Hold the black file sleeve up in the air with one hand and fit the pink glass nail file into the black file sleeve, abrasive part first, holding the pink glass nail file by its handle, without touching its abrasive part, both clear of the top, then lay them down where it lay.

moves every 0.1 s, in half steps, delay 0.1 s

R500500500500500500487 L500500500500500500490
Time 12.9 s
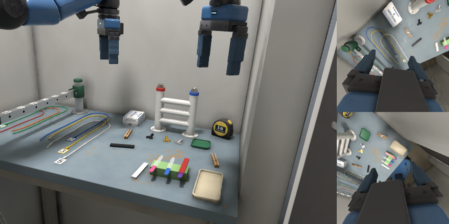C518 R529521391500600500549500413094e481478329 L453530462500600500549500413094e409495400

R494506498501496498500 L500508497501502498500
R485516494502490497474 L501520496502506497480
R470538487505482494500 L499540482503514492500
R453562480507474490462 L498562463504520488488
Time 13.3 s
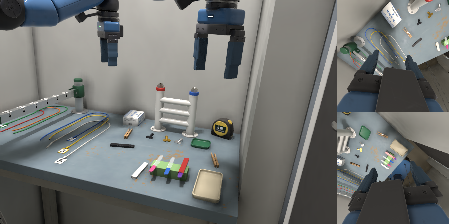C518 R526526390502600502555500417080e477482325 L453535461503600501543500410074e407496396

R441580476510468487500 L495576446506524485500
R432588474511464486477 L493580432508526483490
R430592473512462487500 L494578425506526485500
R432596474513464490487 L496578422505526484490
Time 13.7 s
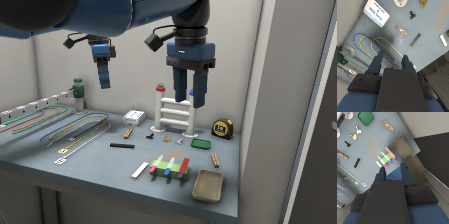C518 R511545384511599512576500434043e463493310 L452552447515599504525500403055e396499380

R435598476514464491500 L495578424503526482500
R438596479514464491500 L495578426503526482500
R446586482515464494500 L495572436502526484500
R457574488514468495500 L497562450501524486500
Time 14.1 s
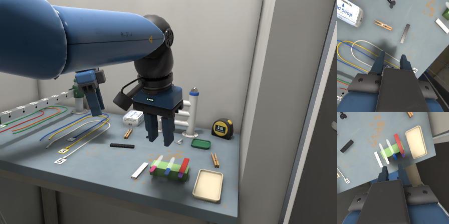C518 R498566379512596525591500458030e453498295 L451569431528596502505500400045e387498368

R473556492511476496500 L498546469500518487500
R487536498508484496500 L499532484499512492500
R496518499506490499500 L501518496
R500506500502496501500
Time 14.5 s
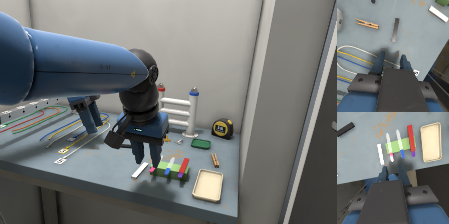C518 R494575378510594533596500471030e451498291 L451577426534594498495500400045e386498366

hold
hold
R500500500 L501498498500500500485
R501508506 L518502499501500506500
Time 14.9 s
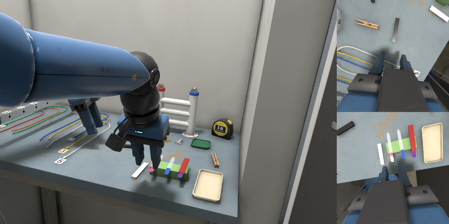C518 R494575378510594533596500471030e451498292 L451577426534594498496500400045e386498366

R503520510 L537506500500500513500
R505530514 L554518501500500517500
R505536514 L562532501501500518500
R505534514 L548540499501500516500
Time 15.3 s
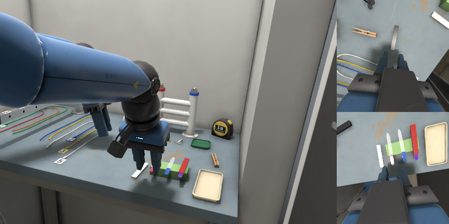C518 R495581381510594533596500471030e453498296 L462582426522597499496500400030e392499376

R503526510 L528540499500500510500
R501516506 L511530498501500506500
R499510502 L501518498
L500508500
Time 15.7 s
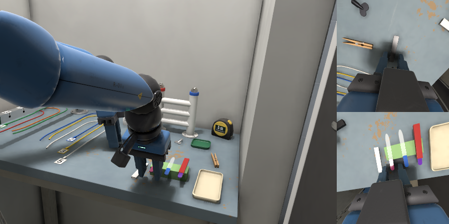C518 R495586383510594533596500471030e455497300 L466589426517599500496500400030e398499381

R500500500
L500500500
R502500501500502500500
hold
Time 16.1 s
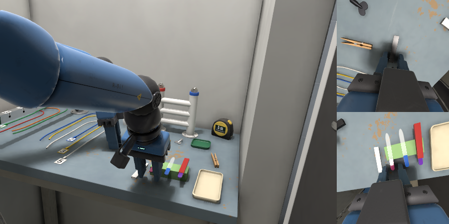C518 R495586383510594533596500470030e455497300 L466589426517599499496500400030e399499381

hold
R500498497500500500470 L498498499500500500470
hold
R500500500 L500500500
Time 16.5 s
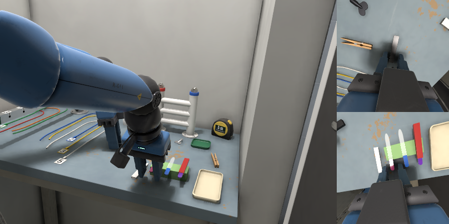C518 R495586383510594533595500470030e455497300 L466589426517599499496500400030e399499381

hold
hold
hold
hold
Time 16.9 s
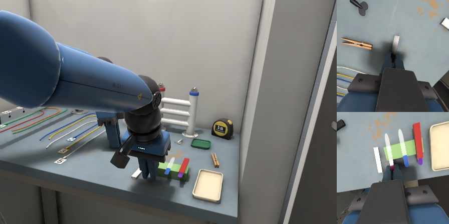C518 R495586383510594533595500470009e455497300 L466589426517599500496500400013e399499381

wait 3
R500484500 L500486500
R500466500500496500500 L500470500
R499458504500480500500 L500454500
R497458510500460500500 L500442497500504500500
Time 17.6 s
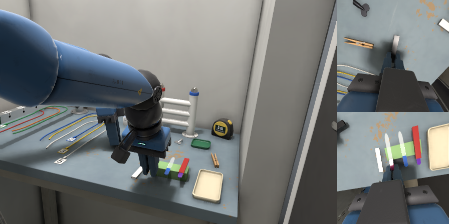C518 R495581383509594533596500474009e454497298 L466585426517599499496500400013e397499379

R497466518500440500500 L501442496500520500500
R496476525500426500500 L504452495500538500500
R492488527499422502500 L506468495499554502500
R489496524497424500500 L508484493499566502500
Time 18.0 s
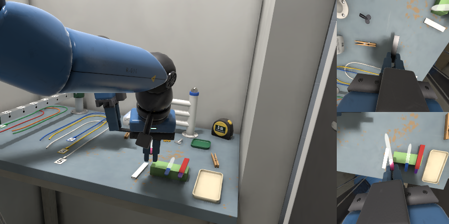C518 R494574387493594533598500521009e459495304 L466573425517599496475501403013e396499379

R488500519498436499500 L506494492500572500500
R488498513500454500500 L503498492498570499500
R487498510500476500500 L502498494498558499500
R489498512 L499498494500542500500
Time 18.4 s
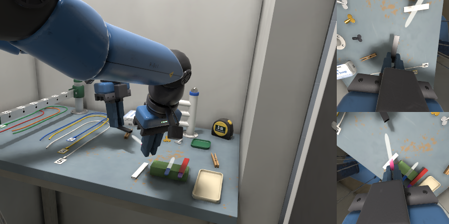C518 R492574391480594527581500558009e464493311 L467572424513598489434500425013e398499381

R490500510 L499500494502522501500
R494500508
hold
hold
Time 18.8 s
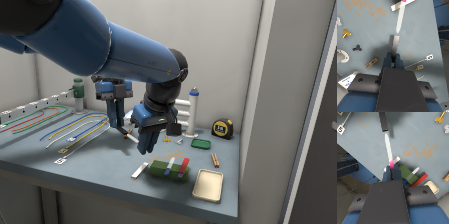C518 R490574393480594526580500561009e464492313 L467572423510599487420500440013e400498382

hold
R496500499502502501500 L500498500
R492500501502504501500
R492500504
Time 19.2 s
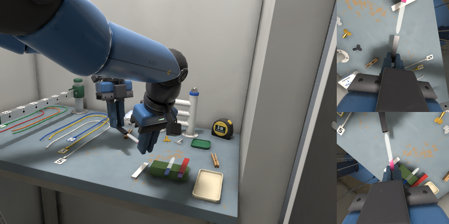C518 R490574393479594527580500560009e463492312 L467572423510599487420500439013e400498382

R495500504
R496500505
R495500506
hold
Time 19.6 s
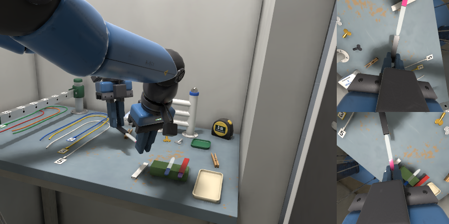C518 R488574395480594527581500559009e463492313 L467572423510599487420500439013e400498382

hold
hold
R496500505
R493500512
R487498520501498498500
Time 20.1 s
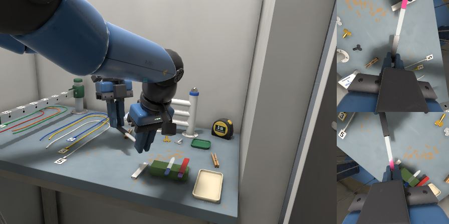C518 R488574396480594527581500559009e463491314 L467572423510599487420500439013e400498382

R481498526
R480500527500500500500
R478500529
R477498530
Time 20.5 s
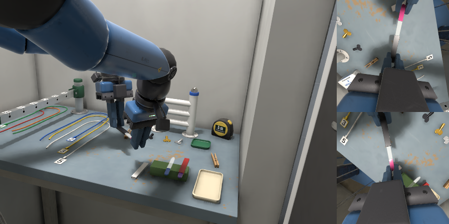C518 R484574401480594527580500560009e463490319 L467572423510599487420500439013e400498382

R478498526
R482498524
R486500519
R489500514
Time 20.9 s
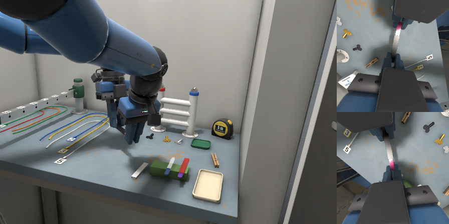C518 R479574407480594527580500560009e463487324 L467572423510599487420500439013e400498382

R493500510
R495498506
R496498505
L501498498498500499500
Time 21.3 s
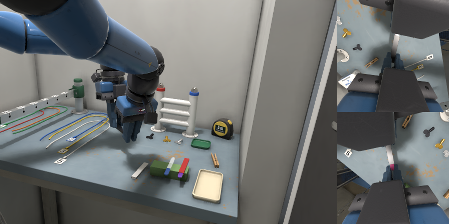C518 R478574409480594527580500560009e463487325 L467572423510599487420500439013e400498382

hold
hold
R498500503500500500521 L502500497
hold
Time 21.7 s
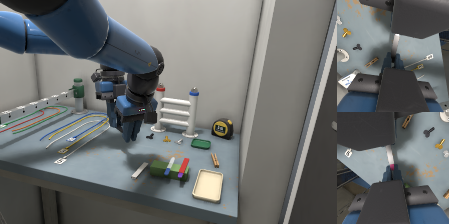C518 R478574409480594527580500560009e463487325 L467572424510599487421500439013e400498382

R498498503
hold
hold
hold
R504498491
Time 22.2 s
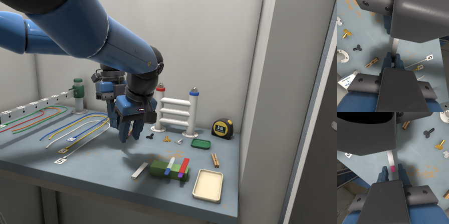C518 R478574409480594527580500560030e463487325 L467572423510599486420500439013e400498382

R512494477
R517486460 L500498500500492500500
R519472444 L499498502500476500500
R516462439 L498500503500458500500
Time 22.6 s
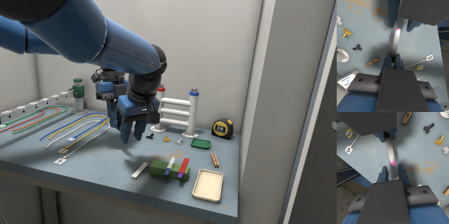C518 R481572403480594527580500560030e461491316 L467572423511598487424500435013e399499382

R510456440 L495500506500442500500
R504460451 L494502508500430500500
R501472466 L493506510500428500500
R499484482 L496518509501434498500
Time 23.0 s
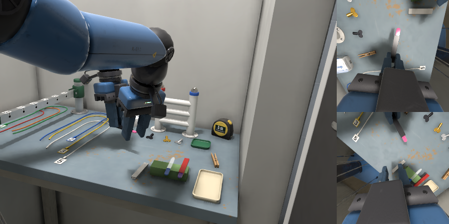C518 R483563391480594528580499560030e457495304 L466572425516599493461500408013e396499379

L497534508501446498500
L498548506500464500500
L499556502
L500552500
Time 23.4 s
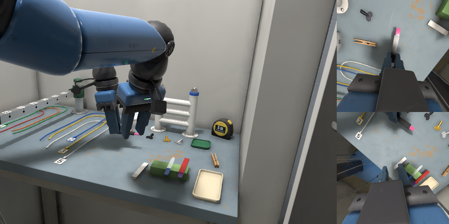C518 R482562390480594527580500560030e457496304 L466579426517598499494500400013e396499379

L498540499
L500524500
L500512500
hold
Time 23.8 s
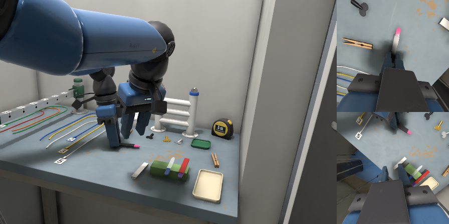C518 R482562390480594527580500560030e457496304 L466589427518598499495500400013e399499381

hold
hold
L500500500500498500517
hold
hold
